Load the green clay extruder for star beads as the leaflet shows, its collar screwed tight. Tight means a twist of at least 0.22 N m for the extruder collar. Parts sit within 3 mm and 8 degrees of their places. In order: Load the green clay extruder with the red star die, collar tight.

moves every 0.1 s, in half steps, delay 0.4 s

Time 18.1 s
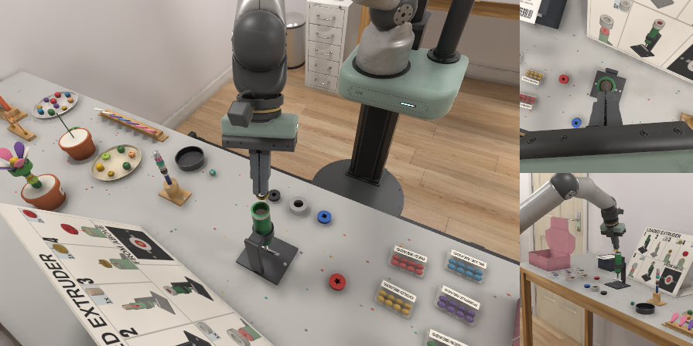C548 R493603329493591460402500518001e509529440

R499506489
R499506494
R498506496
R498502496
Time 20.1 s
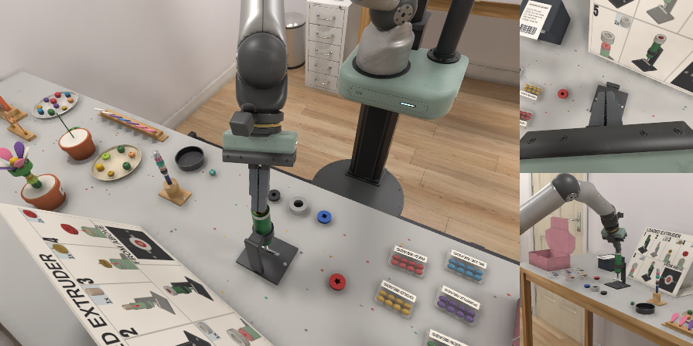C548 R492607324490585447402500518001e508530440

hold
R503494510
R509490518500500500516
R526490512
R545494496
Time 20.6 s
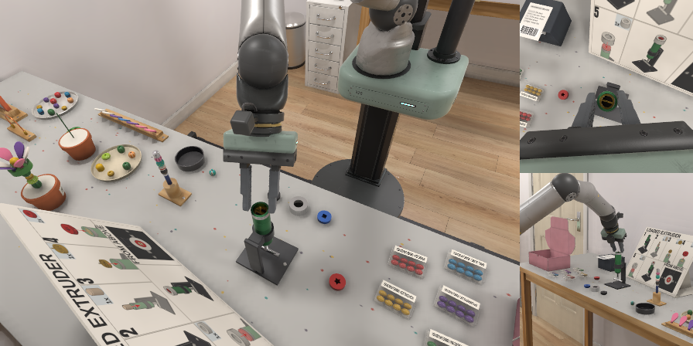C548 R492608324491584446402500518032e508530441

R563500474
R575510457500498500500
R578524451
R576538454
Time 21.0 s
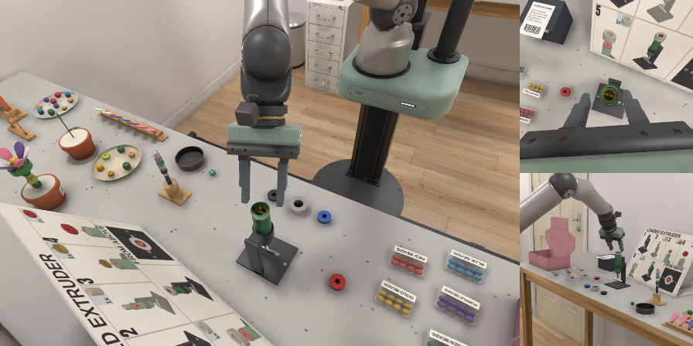C548 R495606327491584446402500518048e509527443

R567554459
R556568464500498500500
R542580473
R531588481e518528445
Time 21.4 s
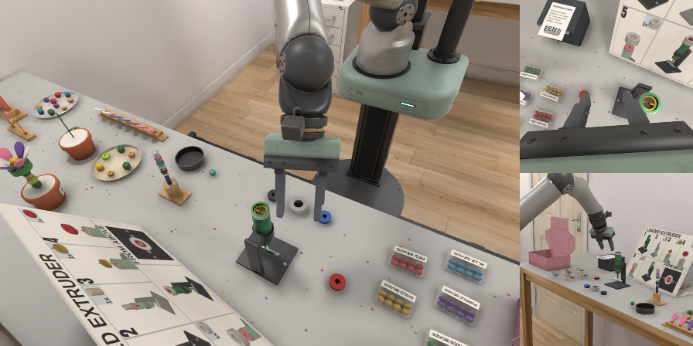C548 R510608318491584446401500517048e516524433

R521586488e516528450
R511576495e515526457
R505556497e512518470
R502534499e509510482
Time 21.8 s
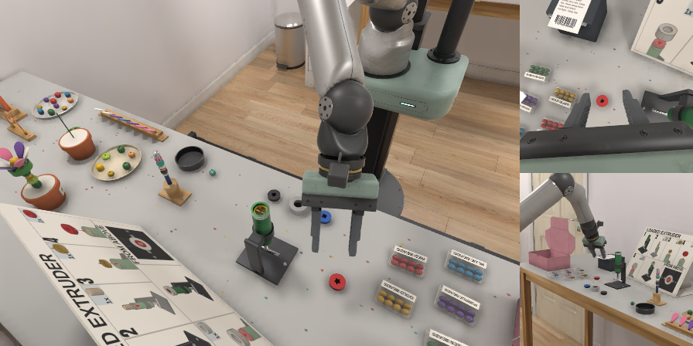C548 R523623310491584446401500516048e522528419

R500514500e505504493
Re502500499
hold
hold
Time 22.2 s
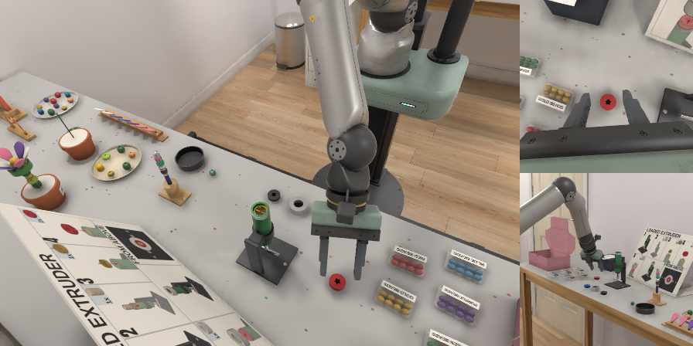C548 R526640308492584446401500516048e524533410

R500508500
R500518500
R500526500498500501500
R500528500
R500524500e499512489
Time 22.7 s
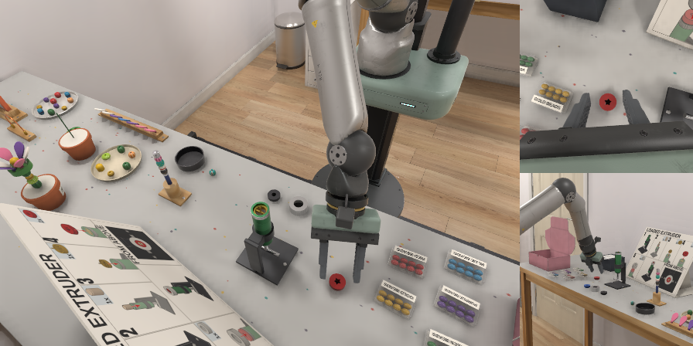C548 R526642308491584446401500516048e525534408

R498518501e493512495
Re498506496
hold
hold
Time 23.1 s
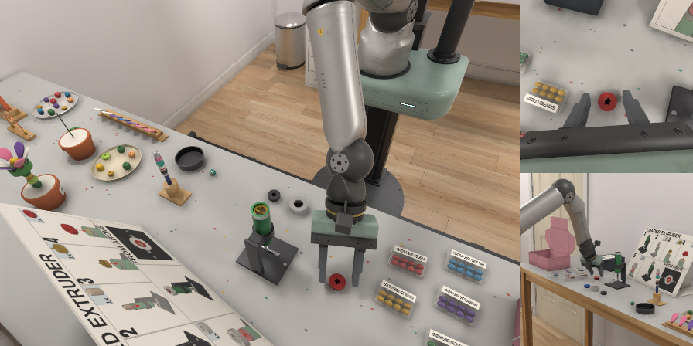C548 R526647308491583445401500516048e527536405

R500500500500498500476
hold
hold
hold
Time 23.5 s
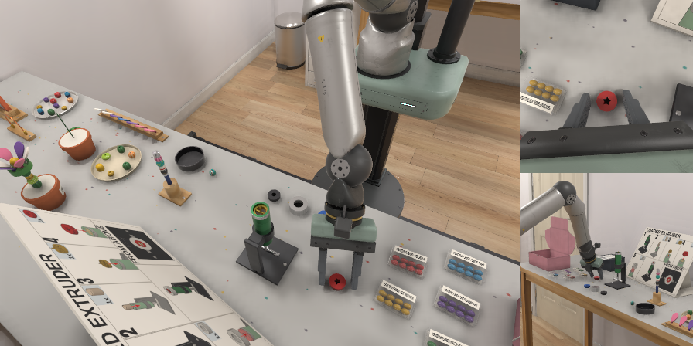C548 R526649308491583445401500516048e526537405

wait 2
R500488500500502500500
R498474501502506499500
R496452502503508501500
R493430504504510500500
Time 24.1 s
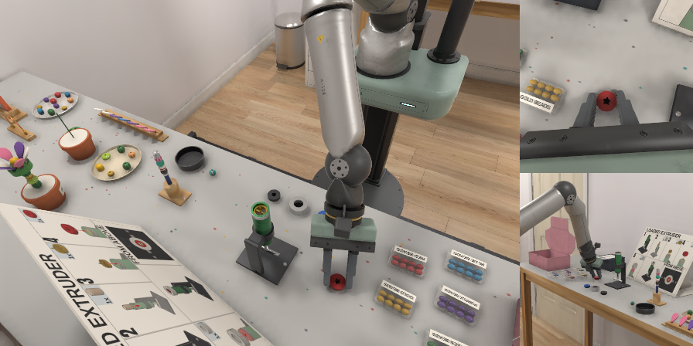C548 R526649308492583445401500515030e526537405

R491414509505514497500
R483408511505518497500
R476408514505520497500
R468410520505520497500
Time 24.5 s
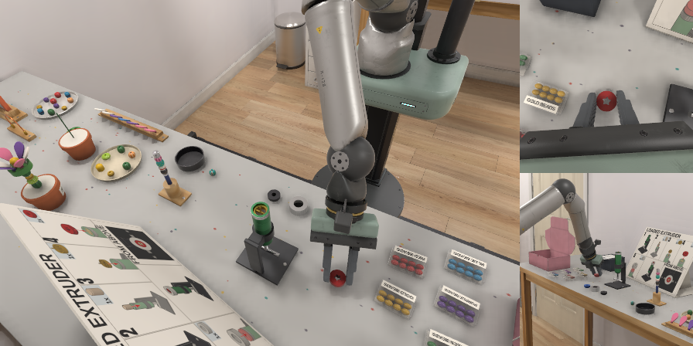C548 R525643308489584446402500519030e527534407

R456418528505522497500
R447426533505524497500
R435440541505524497500
R429454546508522498500
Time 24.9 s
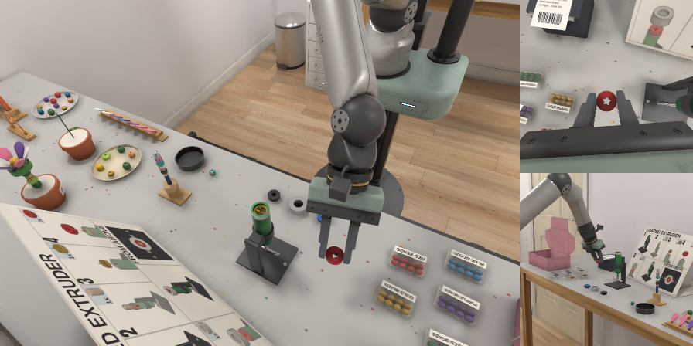C548 R521620311484586452406501533030e527523419

R428470544508520498500
R433484541505518497500e484498526
R451494531504512498500e485502520
R469498518502508499500
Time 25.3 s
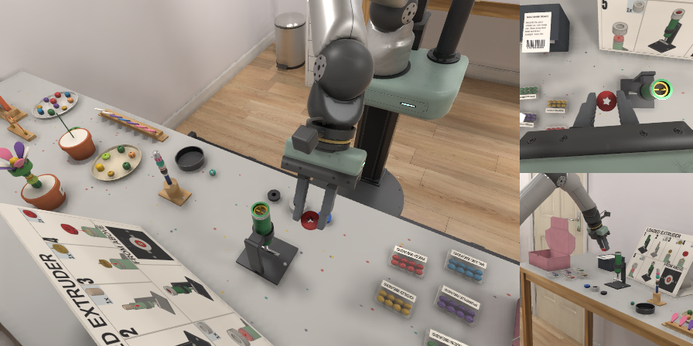C548 R510606319478588458412501548030e527518426

R487504506
R496508502
R500508500
hold
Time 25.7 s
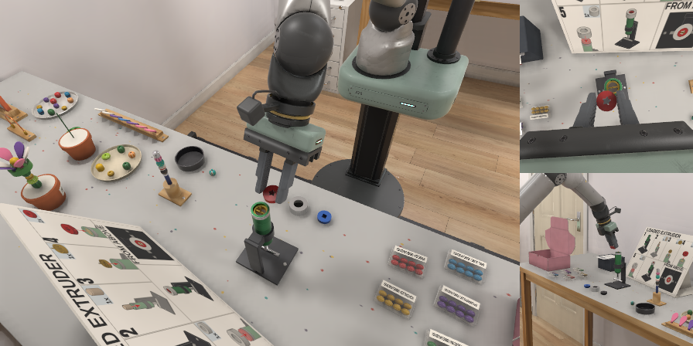C548 R496602328475590465419500559030e525517432

hold
hold
R495500494
R491500487
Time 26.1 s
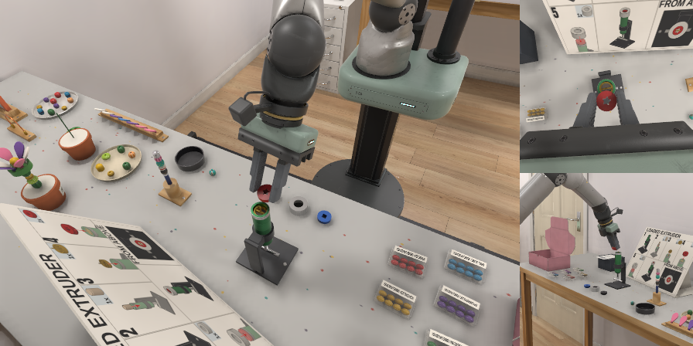C548 R495603328474590466420500560030e524518432

R488502484
R488504484
R492508488
R496510493
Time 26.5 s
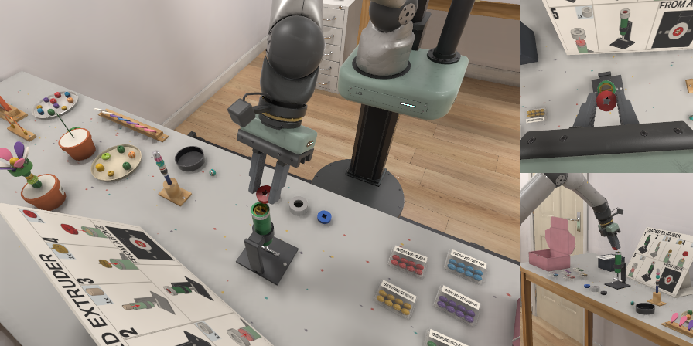C548 R494603328474590466420500560030e524518432

R499510498
R500510500
R500508500
R500506500
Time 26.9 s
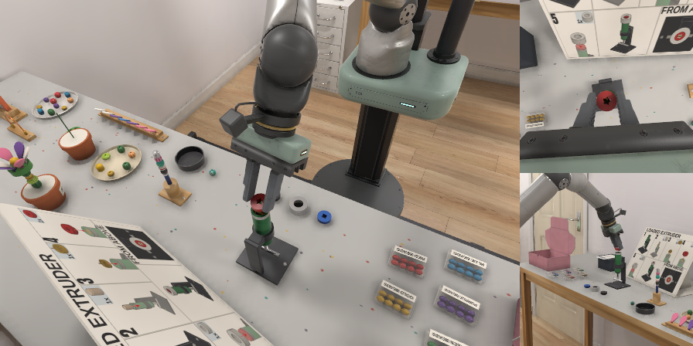C548 R492604325474590466420500560030e522521429

R499502498
R498500496
R499502498497500504500
R500504500494500505500
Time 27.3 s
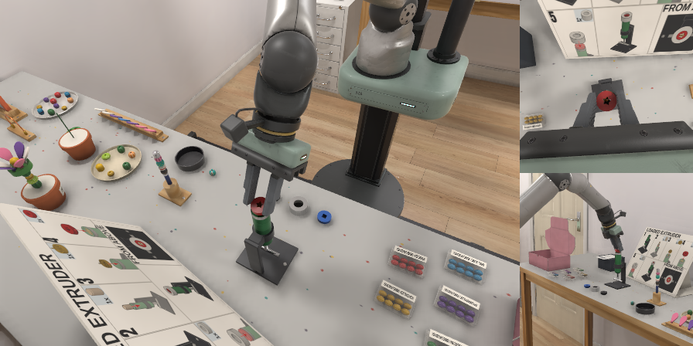C548 R492606324474590466420500560030e522522428

R500502500492500506500
R501502502490500507500
R501502502489500510500
R501502502488500508500
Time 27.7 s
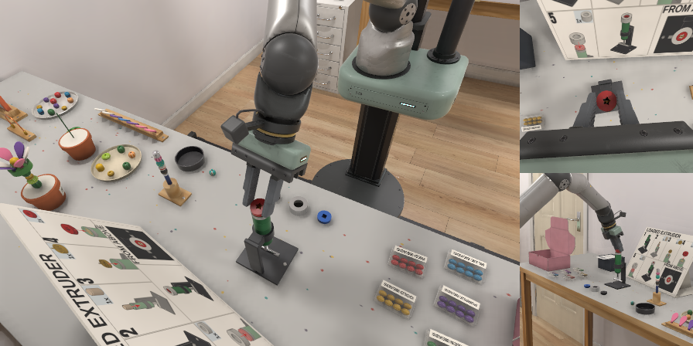C548 R491607324473589464420500560030e522522428

hold
hold
hold
R500500500500500500513
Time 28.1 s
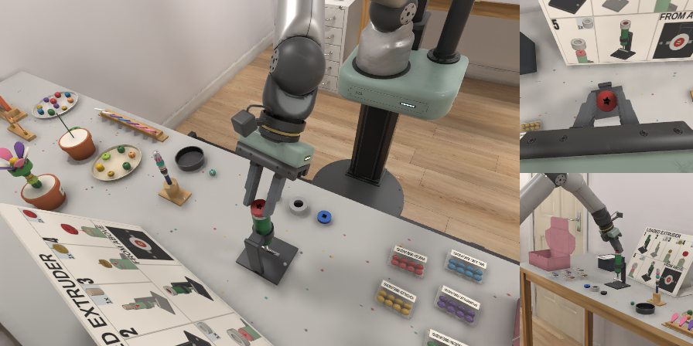C548 R492607324467584456420500560030e526517429

hold
hold
hold
hold
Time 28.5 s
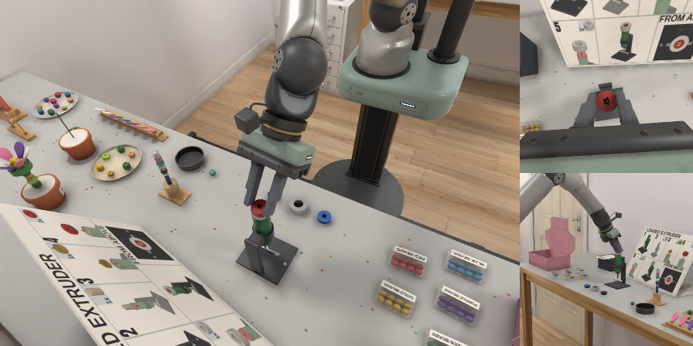C548 R492607324467583456420500560035e527517429

hold
R507496510
R516496523502498499517
R525506537507494496500
R531526545514492493500
R533546553522488489500
R534562557527482487500
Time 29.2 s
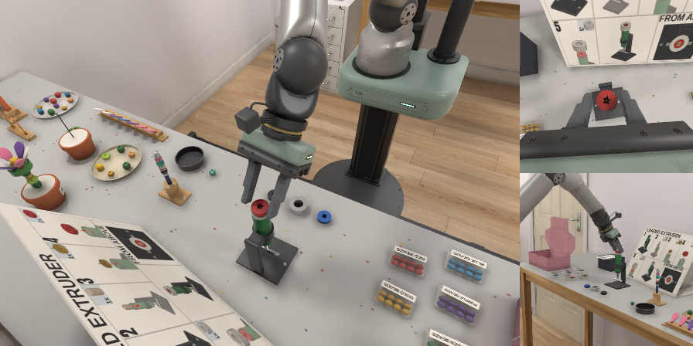C548 R493607326467583456420500560045e528515431

R532570556529482486500
R533570553529482486500
R533568553529482486500
R527568551529482486500
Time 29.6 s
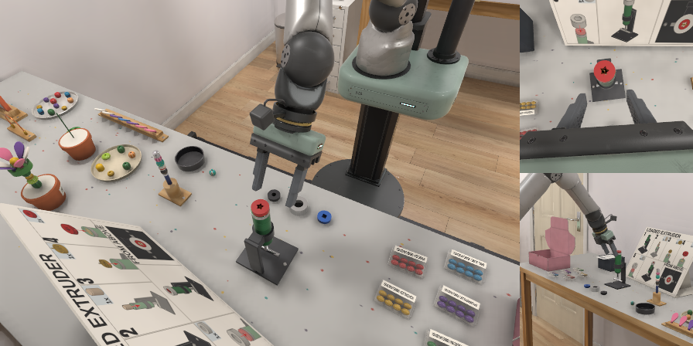C548 R500614337476590465415498553060e524516435

R525568541527482487500
R520564532525484488500e464550480
R513548522520490490500
R505532511513494494500
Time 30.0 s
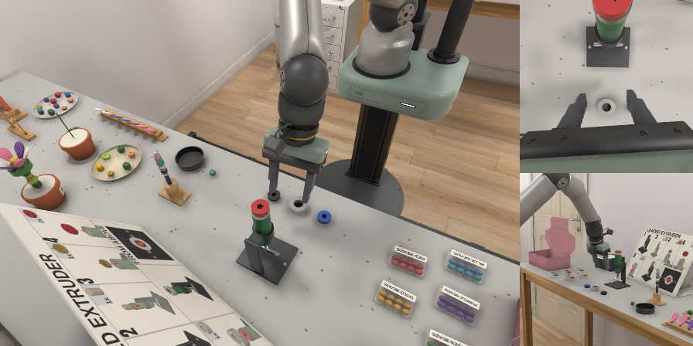C548 R506628347488597480409497542060e519521434

R502514504
hold
hold
hold
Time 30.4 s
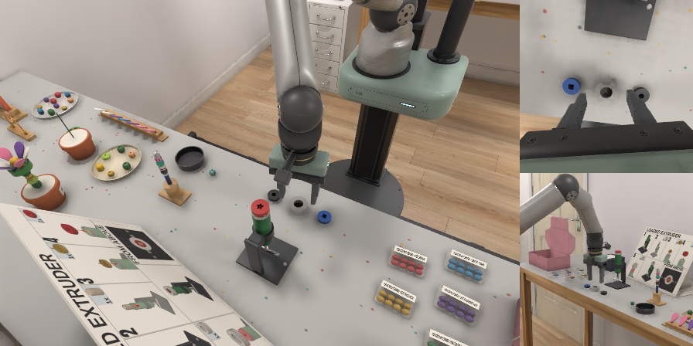C548 R511642355499600499405499530060e511532430

R500508500
R500518500
R500526500
R501528502
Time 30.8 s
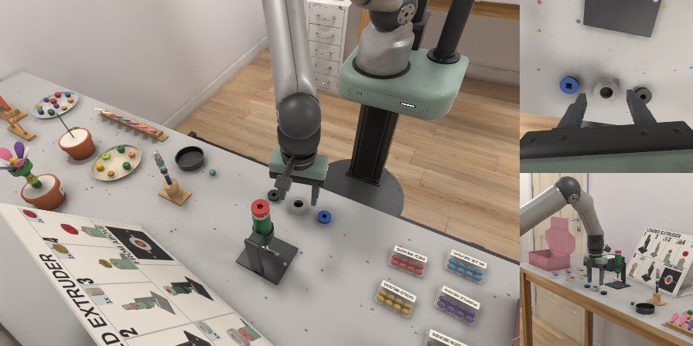C548 R511643355500600500404500529060e511533430

R501524502
R500518500
hold
R500502500
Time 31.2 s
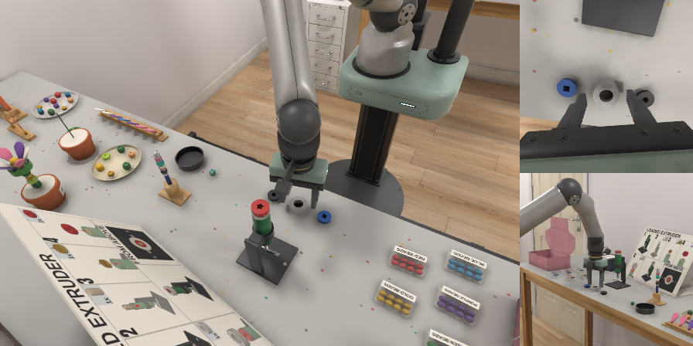C548 R511646355500600500404500530060e510534428

R500500500500500500470
hold
hold
hold
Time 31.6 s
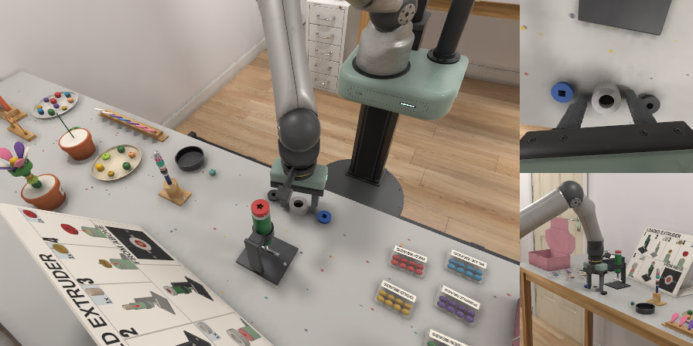C548 R511650355500600500404500530060e509536427

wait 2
R500488500
R500474500
R499454498
R496434497
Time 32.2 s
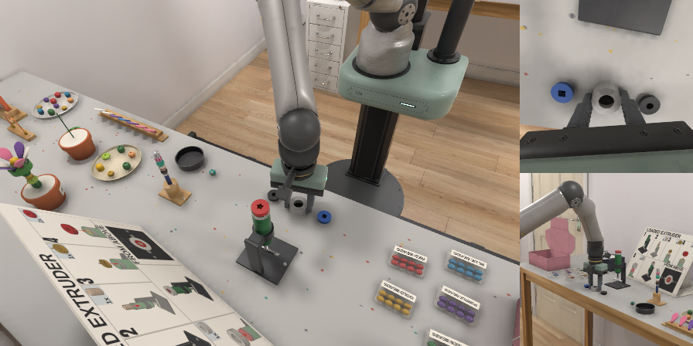C548 R511650355500600500404500530041e509536427

R495416494
R493410490
R489408483
R487410478
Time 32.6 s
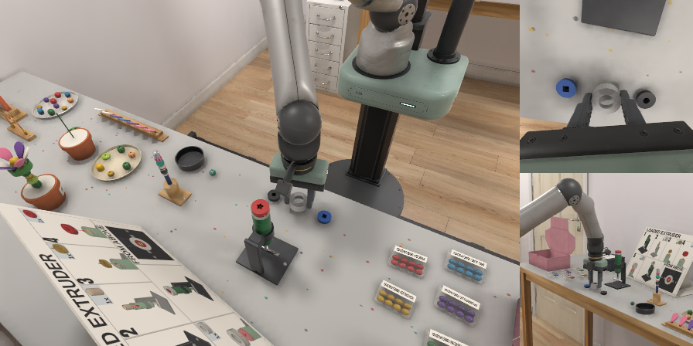C548 R511645355500600500404500530041e510533429

R480414468
R474422460
R466434448
R459446440
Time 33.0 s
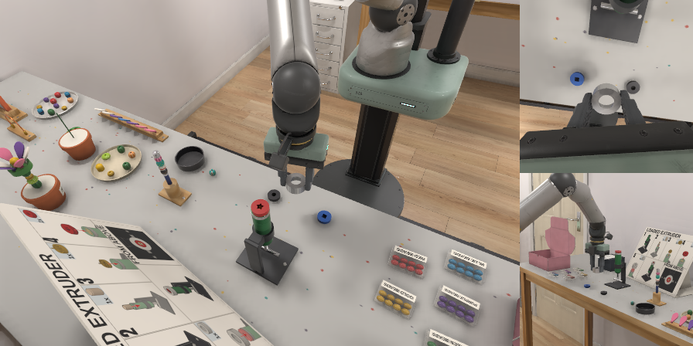C548 R509625353500600500404500530041e515526434

R459464438
R462480441
R472492456e493540459
R482498473e492530475
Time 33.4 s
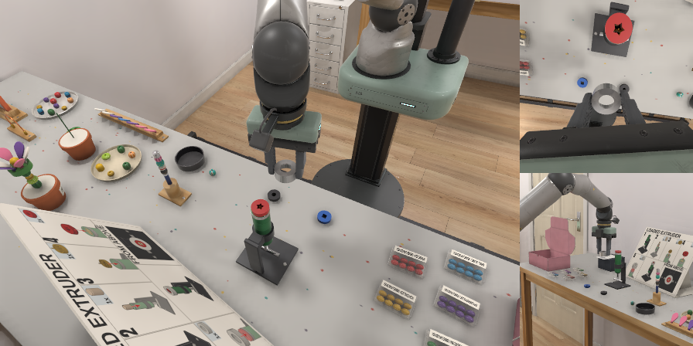C548 R503607344500600500404500530041e516526430

R492504488
R498508496
R500506500
hold
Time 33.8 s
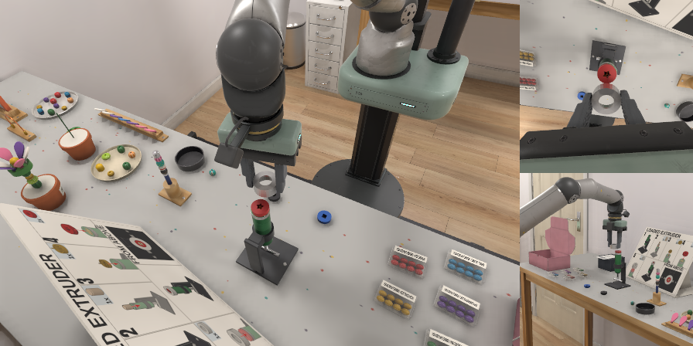C548 R494602331500600500404500530041e515536418

hold
hold
R496504491
R493508481
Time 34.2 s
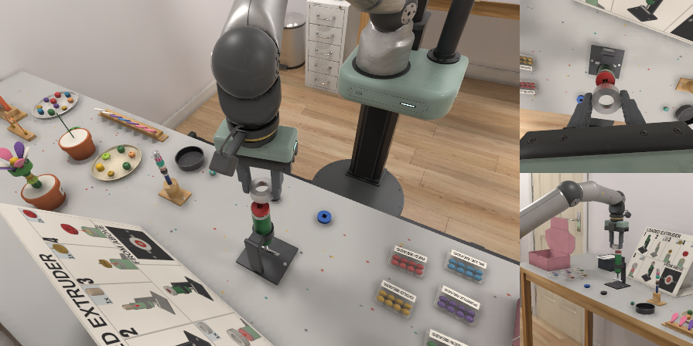C548 R494603330500600500404500530041e515536418

R495510480e492528479
R497510484
R496512491
R499512494
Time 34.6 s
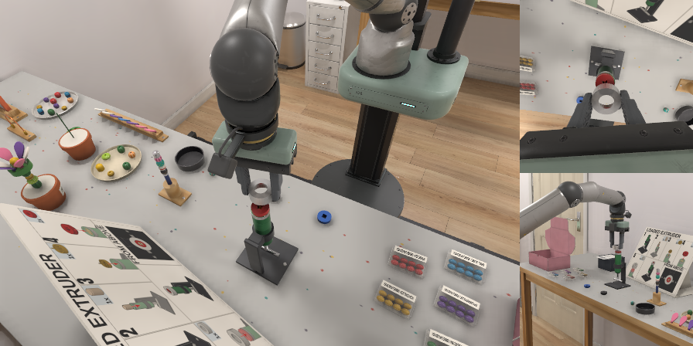C548 R493603329500600500404500530041e515537417

R499514498
R500514500
R500512500
R500510500500506500500
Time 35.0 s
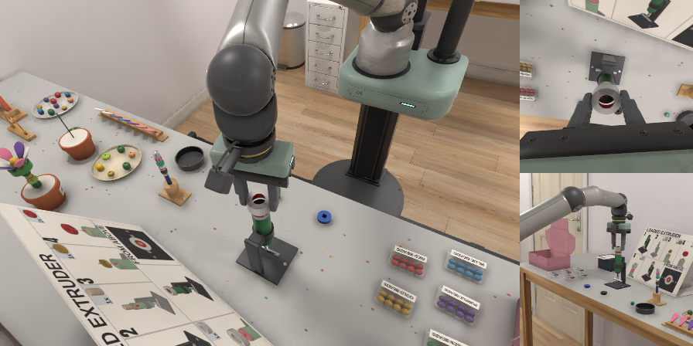C548 R492606326500600500404500530041e514542414

R500506500500544500500
R500504500500584500500
R500504500500600500500
R502504499500604500500
